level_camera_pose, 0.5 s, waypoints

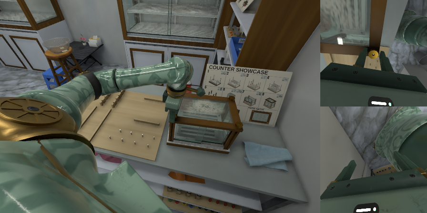R 158 875 -284, 1 100 1, -91 1 42, 110. L 55 448 396, -1 100 0, -31 0 -95, 36. Base. Camera 1516, 0 71 71, 100 0 0
R539719179501600501409501542110 L514612349499600500469500405036 B500500500

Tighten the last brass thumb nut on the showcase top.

L514611349498600500557501418036
